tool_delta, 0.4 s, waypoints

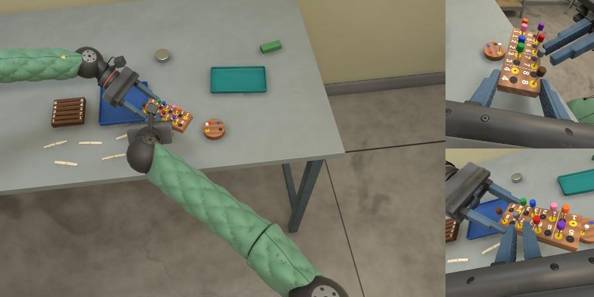R -213 919 671, -6 49 87, 100 0 7, 12. L -239 948 732, 78 49 -38, -44 0 -90, 60. Camera 1074, -2 85 53, 100 2 0

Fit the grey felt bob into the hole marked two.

R502499520499498500500 L500500500500500500490
